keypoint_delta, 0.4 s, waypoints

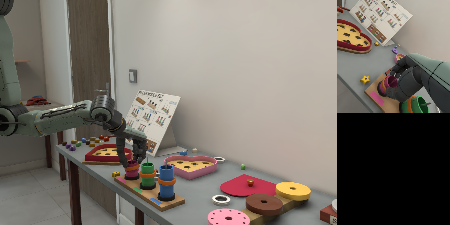R -143 381 1119, 3 100 8, 64 -8 76, 39, tips 20 28 148, 31 84 149, 9 87 149, -13 50 72. Base. Camera 1262, 0 17 98, 100 1 0

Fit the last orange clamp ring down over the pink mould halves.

R501509502505498509486502487t500507499i499498500m500494499r500500501 B500500500
